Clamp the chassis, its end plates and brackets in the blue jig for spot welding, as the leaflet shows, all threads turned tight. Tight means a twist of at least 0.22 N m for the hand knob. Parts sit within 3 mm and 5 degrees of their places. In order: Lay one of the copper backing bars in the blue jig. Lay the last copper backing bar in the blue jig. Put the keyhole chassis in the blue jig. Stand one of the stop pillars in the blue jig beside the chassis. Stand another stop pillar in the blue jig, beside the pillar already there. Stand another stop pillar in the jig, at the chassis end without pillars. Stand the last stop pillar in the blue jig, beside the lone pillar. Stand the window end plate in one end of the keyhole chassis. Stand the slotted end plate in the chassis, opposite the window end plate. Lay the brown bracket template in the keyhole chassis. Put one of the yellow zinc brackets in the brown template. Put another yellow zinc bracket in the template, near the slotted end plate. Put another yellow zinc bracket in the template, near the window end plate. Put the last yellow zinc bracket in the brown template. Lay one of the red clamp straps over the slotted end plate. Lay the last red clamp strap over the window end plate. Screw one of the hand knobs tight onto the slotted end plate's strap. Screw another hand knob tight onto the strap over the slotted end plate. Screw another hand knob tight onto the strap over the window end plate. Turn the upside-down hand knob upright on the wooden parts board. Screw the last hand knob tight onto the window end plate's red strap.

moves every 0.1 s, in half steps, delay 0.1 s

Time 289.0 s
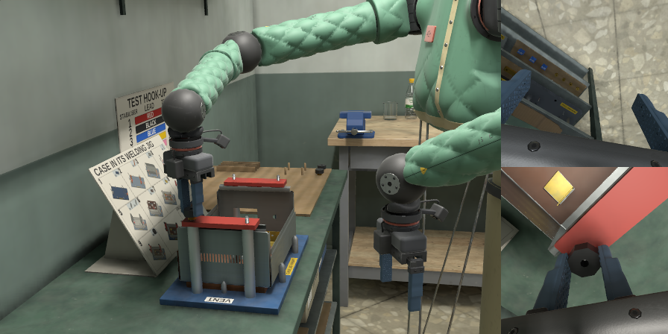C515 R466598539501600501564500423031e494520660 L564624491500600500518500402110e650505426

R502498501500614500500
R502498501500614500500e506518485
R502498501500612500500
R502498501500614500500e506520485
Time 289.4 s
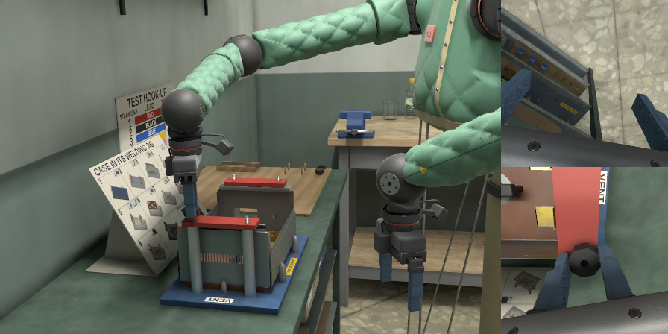C515 R466598539502600500500500400031e494523661 L564624491500600500518500402110e650504426

R502498501500612500500
R502498501500614500500e506518485
R502498501500610500500
R501498503500590500500
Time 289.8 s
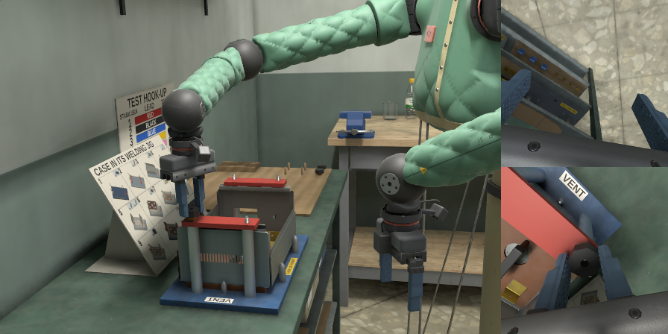C515 R466598538501600499421500439031e495526662 L564624491500600500518500402110e651505426

R501498503500568500500e506514485
R501498503500542500500
R502498501500524500510
R502498501500510500500
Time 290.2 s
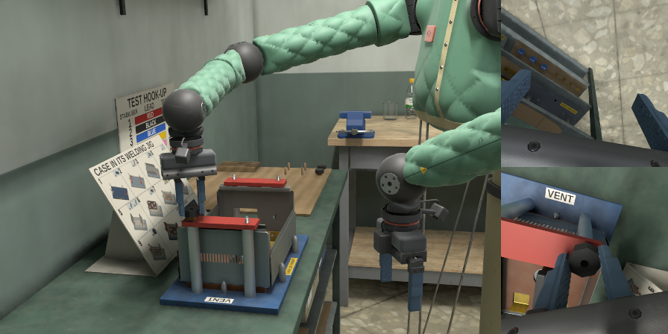C515 R466598538501600498403500478031e495527662 L564624491500600500518500402110e650504426

hold
hold
R501494503500494500500
R502494505500456500500
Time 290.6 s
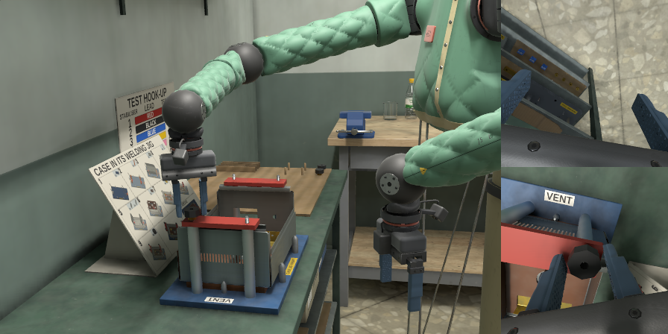C515 R466598538501600499402501480041e495528662 L564624491500600500518500402110e650505426

R502496505500414500500e502492481
R503496503498390499500
R501496503498386499500e501488477
R503498503500386500500
